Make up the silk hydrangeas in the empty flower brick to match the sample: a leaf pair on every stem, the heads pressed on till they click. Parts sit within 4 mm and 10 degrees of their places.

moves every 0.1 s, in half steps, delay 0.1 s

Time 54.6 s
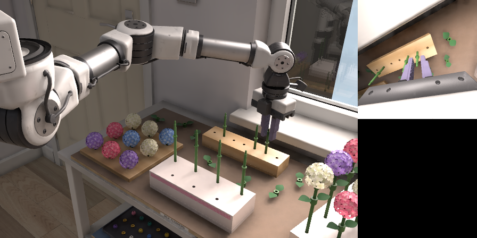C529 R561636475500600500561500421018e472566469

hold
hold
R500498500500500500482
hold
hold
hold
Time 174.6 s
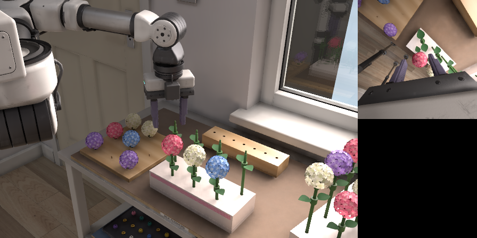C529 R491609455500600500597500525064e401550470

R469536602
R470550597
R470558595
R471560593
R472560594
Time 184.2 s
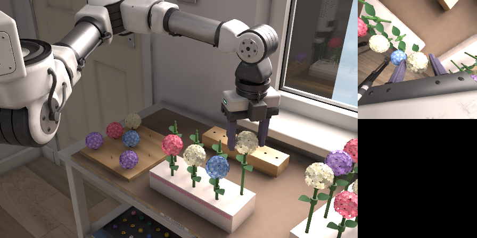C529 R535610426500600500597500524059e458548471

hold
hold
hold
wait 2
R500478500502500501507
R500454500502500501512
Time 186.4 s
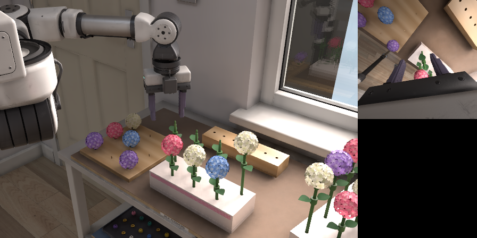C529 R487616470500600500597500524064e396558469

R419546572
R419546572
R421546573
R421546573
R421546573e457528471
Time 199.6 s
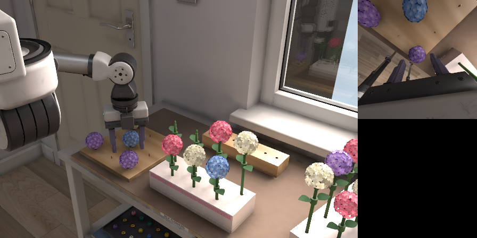C529 R464639466500600500597500525064e375568457

R497530500
R497540500
R499540502
R500536500
R500530500e500520500
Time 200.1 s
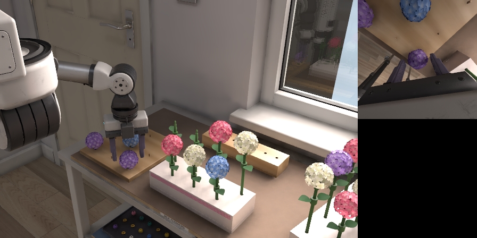C529 R463648466500600500597500525064e375572457

R500518500e498516499
hold
hold
R500500500500500500480
hold
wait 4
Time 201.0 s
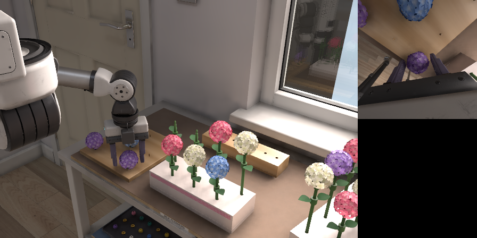C529 R463650466500600500597500525062e375575457

hold
hold
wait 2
R501478498
R504456498
R512438497
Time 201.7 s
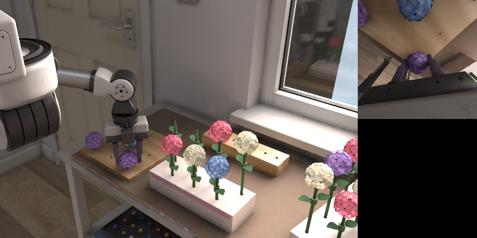C529 R463647466500600500597500525049e375572457

R525428494
R541416488
R551410485
R556408485
R558408483e555460531
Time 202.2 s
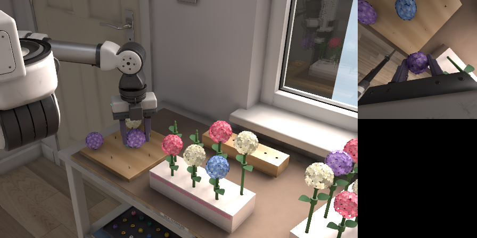C529 R474624463500600500597500525049e384561463

R563412482
R570418480500502500500
R580428477
R588440476
R595452473
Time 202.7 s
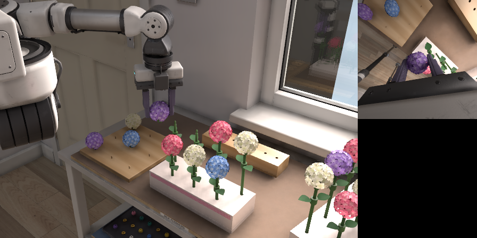C529 R493604457500600500597500523049e404550471

R592466474
R570492480
R540516487
R516518495
hold
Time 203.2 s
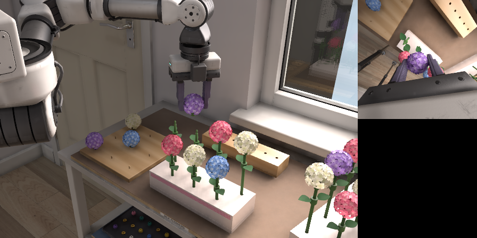C529 R508602453500600500597500523049e421547474

hold
hold
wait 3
R504512485
R507522473
R507528478
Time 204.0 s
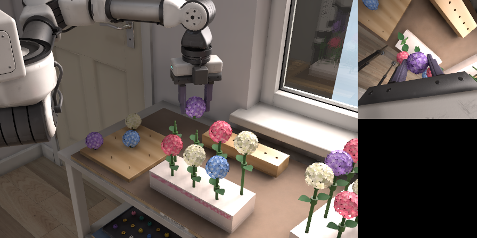C529 R508603451500600500597500523049e422548475

R503528490
R500522497
R500516497
R501510498
R500504500
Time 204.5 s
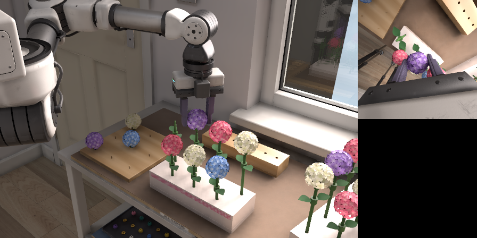C529 R509609449500600500597500524049e423550475

hold
hold
hold
R500506500
R500514500
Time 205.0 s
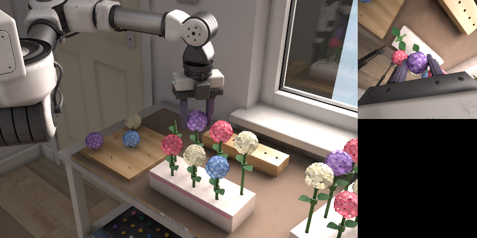C529 R509610449500600500597500524049e423551475

R500518500
R500518500
R500520500
hold
hold
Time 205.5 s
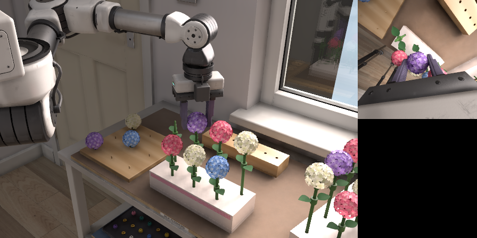C529 R509610448500600500597500524049e423551475

hold
R500510503
R500502503
R502494501
R500486500
R500486500
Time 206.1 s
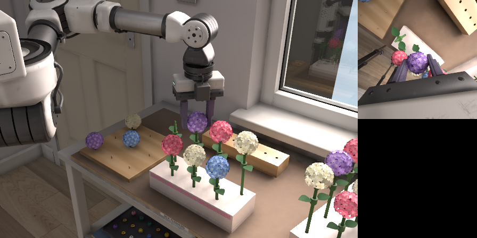C529 R509609449500600500597500523049e423550475

hold
hold
hold
hold
hold
hold
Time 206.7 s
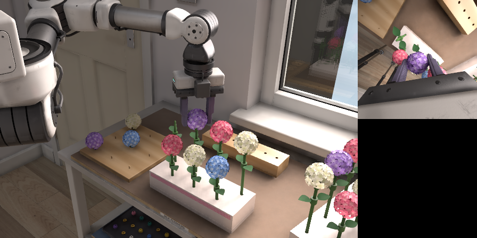C529 R509608449500600500597500523049e423550475

R500508500501500498509
R500514500501500498510
R500512500500500500503
hold
hold
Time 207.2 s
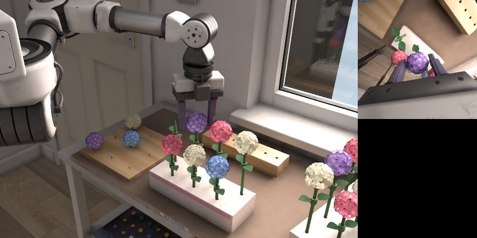C529 R509610449500600499597500524059e423551475

hold
hold
hold
hold
hold
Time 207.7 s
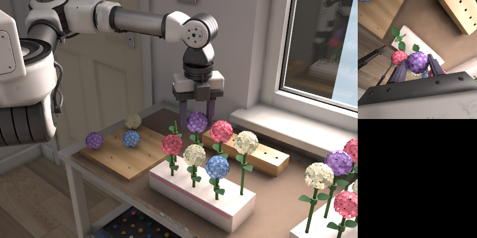C529 R509610449500600500597500524052e423551475

R500480500500500500507
R499456502
R499440504
R494440511500500500512
R477458538
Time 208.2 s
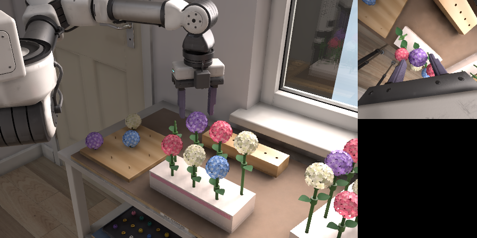C529 R508598450500600500597500523064e422546474

R458484563
R445514581
R442536584
R441548586
R441550586
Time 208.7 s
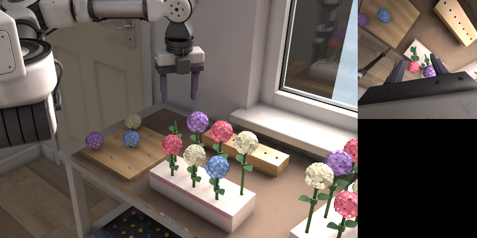C529 R495603469500600499597500523064e405552472

R441550586
R442550584
R442550584
R442550584
R442550584
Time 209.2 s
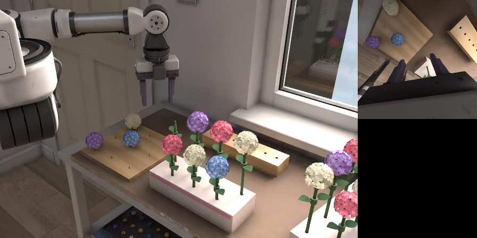C529 R480616491500600499597500523064e393560468

R444550585
R444548585
R441548586
R442550584
R447552578
